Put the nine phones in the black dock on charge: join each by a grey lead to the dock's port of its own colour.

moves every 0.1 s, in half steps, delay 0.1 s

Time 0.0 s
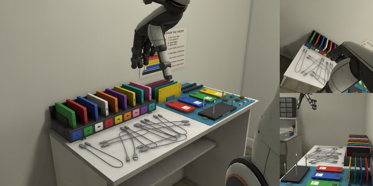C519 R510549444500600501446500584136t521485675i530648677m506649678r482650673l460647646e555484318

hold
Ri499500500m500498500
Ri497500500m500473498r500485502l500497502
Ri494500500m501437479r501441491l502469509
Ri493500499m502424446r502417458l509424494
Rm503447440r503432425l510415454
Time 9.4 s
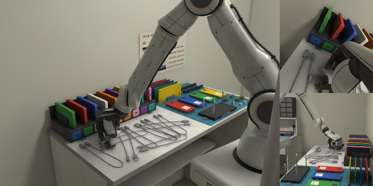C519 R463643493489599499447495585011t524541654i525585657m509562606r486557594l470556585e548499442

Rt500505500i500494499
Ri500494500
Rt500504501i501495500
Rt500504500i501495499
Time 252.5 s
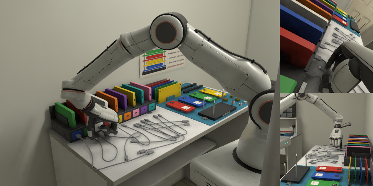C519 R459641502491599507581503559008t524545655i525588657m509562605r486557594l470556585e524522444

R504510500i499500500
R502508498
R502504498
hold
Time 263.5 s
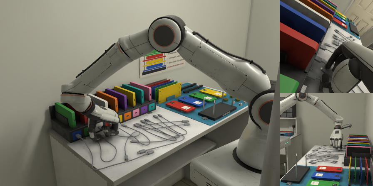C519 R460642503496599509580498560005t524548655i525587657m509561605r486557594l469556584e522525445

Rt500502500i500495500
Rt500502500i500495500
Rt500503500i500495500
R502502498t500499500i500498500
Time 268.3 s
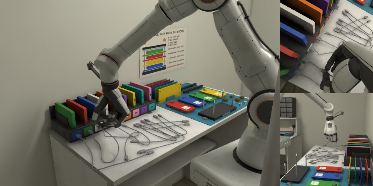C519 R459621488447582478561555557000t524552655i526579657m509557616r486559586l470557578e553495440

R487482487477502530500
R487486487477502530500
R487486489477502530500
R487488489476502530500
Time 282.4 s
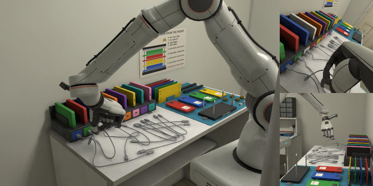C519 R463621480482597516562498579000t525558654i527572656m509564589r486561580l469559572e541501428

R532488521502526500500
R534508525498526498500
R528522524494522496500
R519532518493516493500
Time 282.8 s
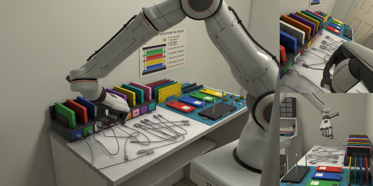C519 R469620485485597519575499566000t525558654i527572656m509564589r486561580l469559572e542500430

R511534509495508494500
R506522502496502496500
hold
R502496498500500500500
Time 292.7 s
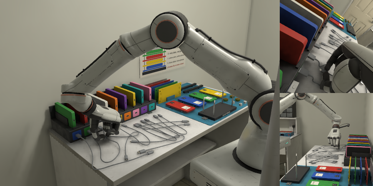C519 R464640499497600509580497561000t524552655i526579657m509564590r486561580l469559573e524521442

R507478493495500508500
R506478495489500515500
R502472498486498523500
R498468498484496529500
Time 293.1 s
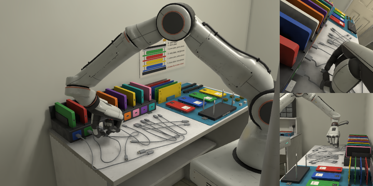C519 R464636497489599504579506561000t524552655i526579657m509564590r486561580l469559573e529515442

R498470496483496531500
R496472494481498531500
R495474490481498531500
R495474488481498531500
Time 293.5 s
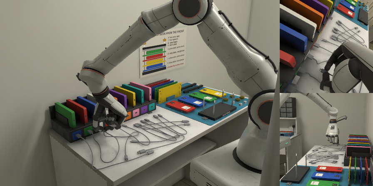C519 R461630495467594492574531560000t524552655i526579657m509564590r486561580l469559572e540505442

R495474486481500531500
R495474486482500529500
R493478483482500529500
R491478483480500528500
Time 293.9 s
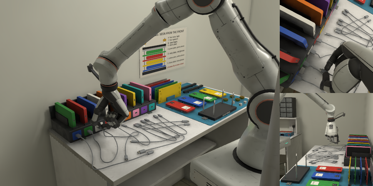C519 R458624491447583480564554555000t524552655i526579657m509564590r486561580l469559572e549498442

R489478483479500530500
R489480483480500528500
R491482481480502528500
R489482481478502528500
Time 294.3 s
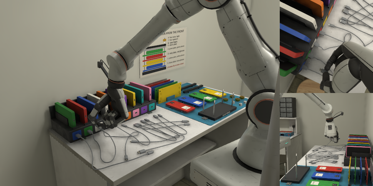C519 R455619487431566470551573545000t524552655i526579657m509564590r486561580l469559572e556494443

R489484483478502528500
R489486483476502526500
R489488485476502526500
R489490487476504526500
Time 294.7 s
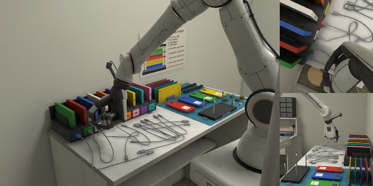C519 R451615483419546463536588530000t524552655i526579657m509564590r486561580l469559572e559493444

R491494487476504526500
R493494489476504526500
R495496494476504526500
R496500496476504526500
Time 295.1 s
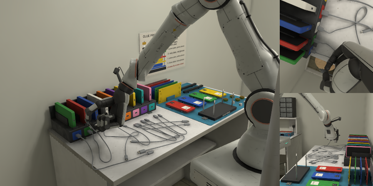C519 R448613481411523460519597513000t524552655i526579657m509564590r486561580l469559572e559495448

R498500500482504523500
R498498500487504517500
R500498498493504511500
R502500498
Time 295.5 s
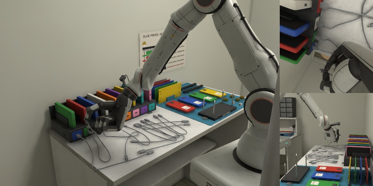C519 R447612481408505462505600501000t524552655i526579657m509564590r486561580l469559572e557498454

hold
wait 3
R502498496
hold
hold
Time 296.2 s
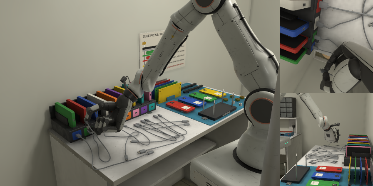C519 R447612481408504462504600501000t524552655i526579657m509564590r486561580l469559572e557498454

hold
R489500515498492496500
R473502534497482492500
R462508547495476488500
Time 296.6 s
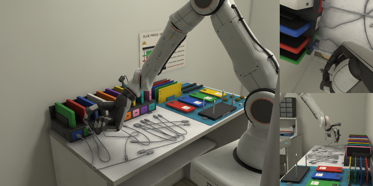C519 R445612483409506458506600500000t524552655i526579657m509564590r486561580l469559572e556499455

R460516549495472488500
R464522543497472488500
R471524536497476490500
R482516523498488494500
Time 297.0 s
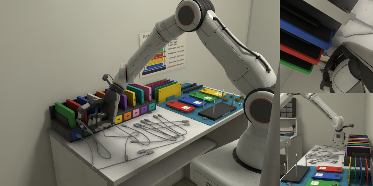C519 R437617491420513441516599499000t524552655i526579657m509564590r486561580l469559572e546512466

R491510513
R498502504502500502500
hold
R502498500
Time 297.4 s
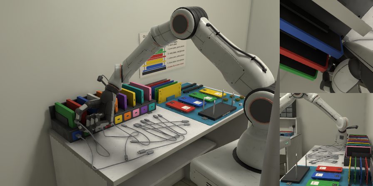C519 R435619494423514438518598500000t524552655i526579657m509564590r486561580l469559572e543519470

hold
hold
hold
R502498500
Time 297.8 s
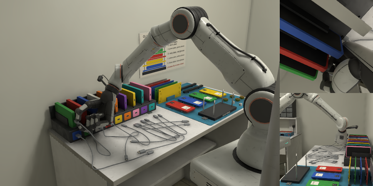C519 R435619494423514438518598500000t524552655i526579657m509564590r486561580l469559572e543519470

R500498502
R498498504
R498498504
R498498504
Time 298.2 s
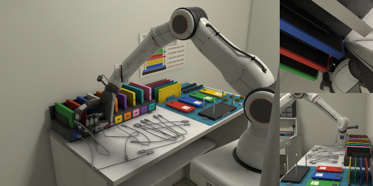C519 R435619495423514438518598500000t524552655i526579657m509564590r486561580l469559572e543519470

R500498504500502502500
R500498504
R500498504
R498498506
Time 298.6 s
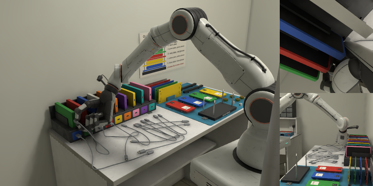C519 R434619495422514439518598499000t523552655i526579658m509564590r486561580l469559572e542520470

R498498506
R498498506
R496498506
R495498508t508528484i506472480
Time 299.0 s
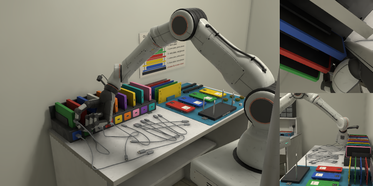C519 R434619495422514439518598499000t522552655i526579658m509564590r486561580l469559572e542520471

R495498510
R493498509
R493498511t507528483
R493498511
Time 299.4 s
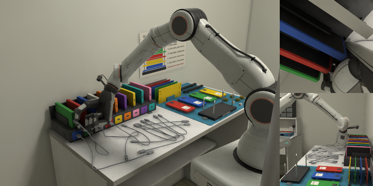C519 R433620496422514440519598499000t521552655i526579658m509564590r486561580l469559572e542520471

R493498511
R491498513
R491498515
R502500500500500500500
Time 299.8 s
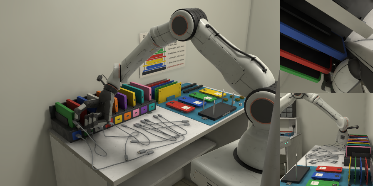C519 R433620496420515441520598498000t520553654i526579658m509564590r486561580l469559572e542520470

hold
hold
hold
hold
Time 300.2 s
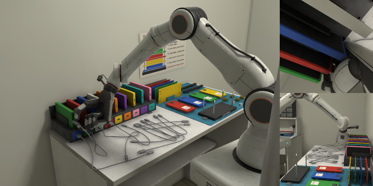C519 R433620496420516442520598498000t520552655i526579658m509564590r486561580l469559572e542519470

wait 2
R504498498t508526484i506474481m500501499
R506498494t507523487i505477484
R513498487t507521489i504479486
R520494482500498502500t507517491i504483488r500501499l500500499
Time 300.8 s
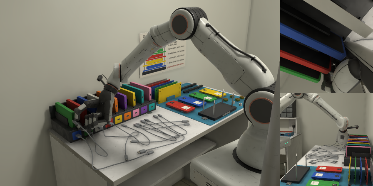C519 R433620496420515442520598498000t520552655i526579658m509564589r486561580l469559572e542519470

R526490474t506516492i503484489
R528486470t506517491i504483489l501500500
R528486472t506517491i503484490
R524488476
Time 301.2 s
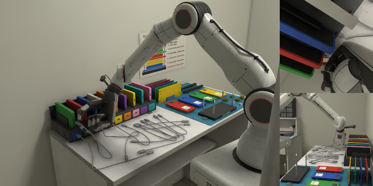C519 R438618491420515441519598498000t520552655i526578658m509564589r486562579l468559572e545514467

R515492485t506516492i503485491
R507494493r499500500
hold
hold
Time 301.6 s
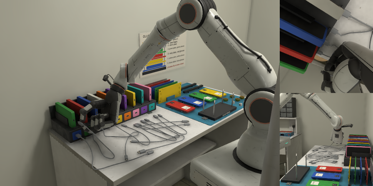C519 R441617487421515441519598498000t520552655i526578658m509564589r486562579l469559572e547511465

R504496498506498496500i503486491
R508492497515498491500
R512492495521500484500
R515494493528500480500
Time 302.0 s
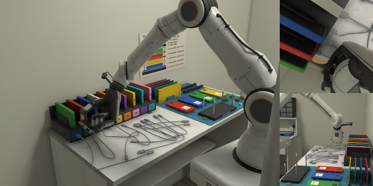C519 R442617487422522442524597506000t520552655i526578658m509564589r485562579l469559572e548509463

R516498495530502480500
R518502497530502478500
R522506500530502478500
R524506502530502478500
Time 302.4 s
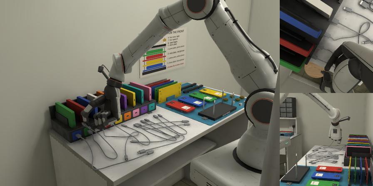C519 R446618487427545450538589525000t520552655i526578658m509564589r485562579l469559572e550502455

R526508504530504476500
R526510506528504474500
R525512508526502474500
R525512510526502474500
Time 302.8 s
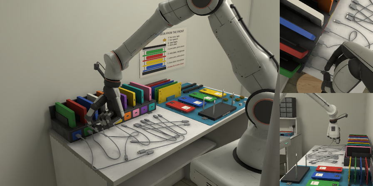C519 R451622489435566463553574541000t520552655i526578657m509564589r485562579l469559572e551499448

R525514510526504472500
R523516510524504472500
R521518512523504470500
R521518512521506470500
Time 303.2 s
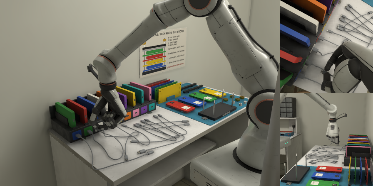C519 R457626492450583477566554552000t520552655i526578657m509564589r485562579l469559572e548500445

R517518509521506470500
R517518509521506470500
R515518509521506468500
R513518509521506468500
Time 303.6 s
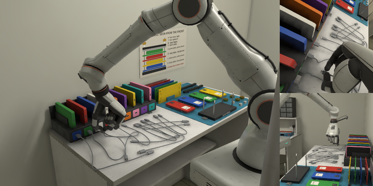C519 R461630496469595492578530555000t520552655i526578657m509564589r485562579l469559572e540505443

R509518507519506467500
R508516505517506469500
R504514502514506475500
R500514502512506481500
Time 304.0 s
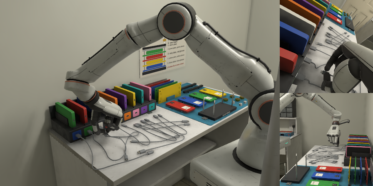C519 R464634498491599505584504554000t520552655i526578657m509564589r485562579l469559572e529515443

R498522506
R495530512504500496500
R497526512
R497518508
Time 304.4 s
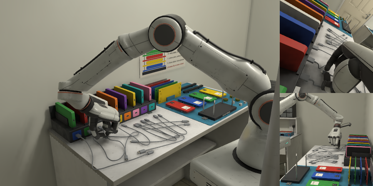C519 R463639500498599510585496553000t520552655i526578657m509564589r485562579l469559572e523523443

R500510504t505516491i503487492
hold
hold
hold
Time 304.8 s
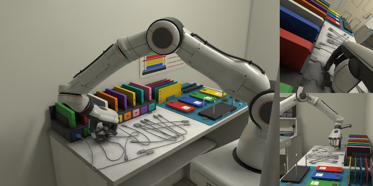C519 R462642501498599510585496553000t521552654i527579658m509564589r485562579l469559572e522525444

Rt502508496i501493496
R502498500t500500501i500499500l500500501
Rt500499500i500501500l500500501
Rt500498500i500502500l501500500
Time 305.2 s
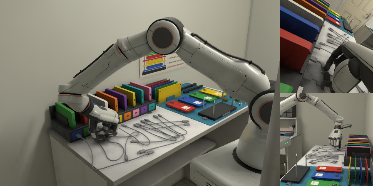C519 R462641501498599510585496553000t521552655i527578658m509564589r485562579l468559572e522525444

Rt500497500i500503500l501500500
Rt501493500i498508499m500498507r500500504l500499502
Rt502495500m500499508r501497508l502496505
Rt502497500m500499508r501495507l502496507
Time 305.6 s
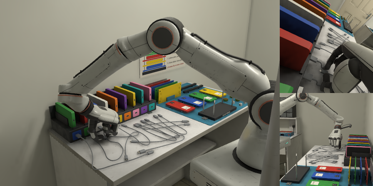C519 R462642501498599510585496553006t522547655i526585657m509563593r485561582l468558574e522525444

Rm500500508r500497507l501500505
Rt501500500m500499507r499501505l500500504
Rm500499505r500501505
R502500500m499500503r500500503l501500502
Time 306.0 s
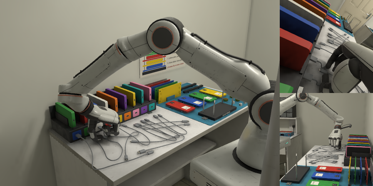C519 R462642501498599510585496553008t524545655i525587657m509562603r486558591l469556581e522525444

R502502500m499500502l501500503
R502504500r500499501
R502504498m500500501r500499501
R502506498
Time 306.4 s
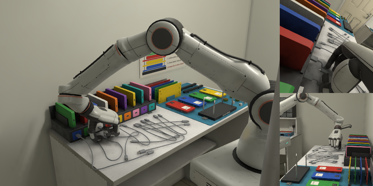C519 R462642501498599510585496553008t524545655i525588657m508562605r486557593l470556584e522526444

hold
R504504500
Ri499500500
hold
R502502498
R504502498498494500500t500505500i500496500
R504504502498480500500
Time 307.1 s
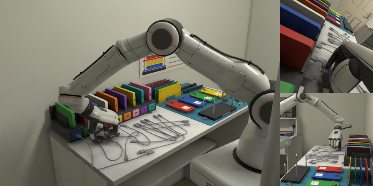C519 R462643501498599511585496553008t524546654i525588656m509562605r486557594l470556584e521526444

R504504502498478502500t500504500
R502504500498488502500t500503501i499502501
R502504500t500502500
R502504500500498500500t500503500
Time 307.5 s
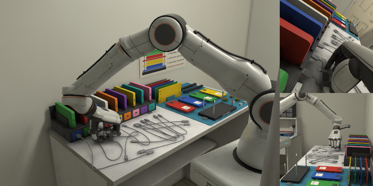C519 R463643501496600509578497562002t524551655i525586656m509562605r486557594l470556584e523523444

Rt500503500i500501501
Rt500503500
Rt500503500
Rt500503500
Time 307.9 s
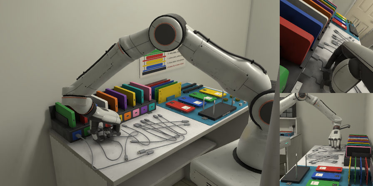C519 R462643501497599509578497563000t524554655i525586656m509562605r486557594l470556584e523523443

Rt501499500i500500501
Rt501501499i500497500m500500498r500500498l500500499
Rt501503498i501495499m500500495r500500496l501500496
R502502502t501504497r500500496l501501496
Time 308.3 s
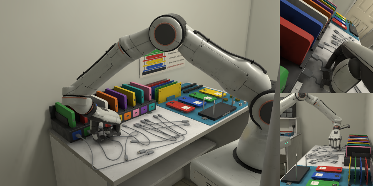C519 R463643501497599509578497563000t525555654i525586656m509562605r486557593l470556584e523523443

R500500502i501496499m500500495r500500496l501501496
Rt500504498m500500496r500500496l501501496
R500498500t500503499m500500496r500501496
Rm500500496r500501496l500501497
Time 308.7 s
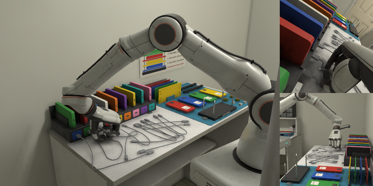C519 R462643502497600509578497563000t525556653i526585655m509562598r486557588l470557579e523523443

Rt500504499i500496499m500500496r500501496l500501497
Rt500501500i500498500m500500496l500501497
Ri500498499m500501498r499502498l500500499
Rt500502499m500501500r499502500l500500501
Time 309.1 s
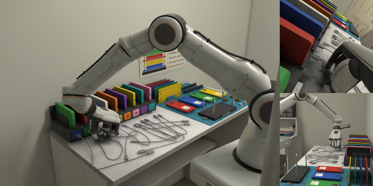C519 R462643502497600509578497563000t524556653i525585656m509562593r486558583l470558575e523523443

Rm500500502
hold
R504496500m500500502r500500501l501499501
R504492500
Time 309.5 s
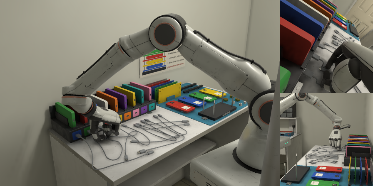C519 R462643502497600509578497563000t524556653i525585656m509562594r486560583l469558575e523523443

R504486498
R504480496i501497499
R505480484502502502500t501503499m500500499r500500499l500501499
R503486468506506504500i501496499m500501497r500501498l500501498
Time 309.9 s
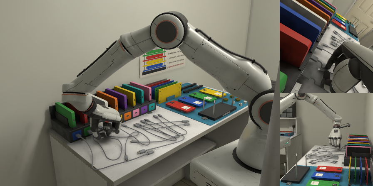C519 R463640501496600509578497563000t524557653i526584655m509563595r486559584l470557576e524521443

R502488454509508509500t501502499i500498499m500501496r500501497l500501498
R502490450511508509500t500501500i499499500m500500498r500501498
R502490452511508509500m500499501r500500501l501500501
R500492452509508507500m500499503
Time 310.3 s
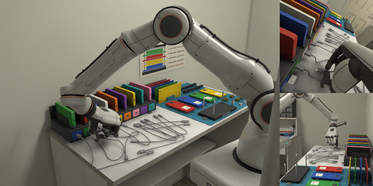C519 R462638492491598517581498558000t525558653i526583655m509563591r486560582l469558574e526517438

R501492464505506506500t500501500i500499500m500500502
R501496482t500499501i500499501m500499513r500497511l501497510
R502498498t500502501i501496501
Rm500500509
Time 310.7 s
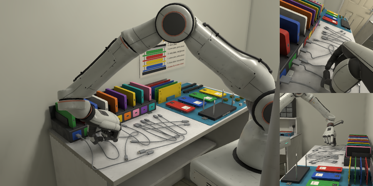C519 R462637486488597521583499555000t525558654i526582656m509561600r486557589l470556581e526515433

R502498500500500500500i501495500
Ri500495500
Ri500495500
R504498502500498500500t500499500i500500499
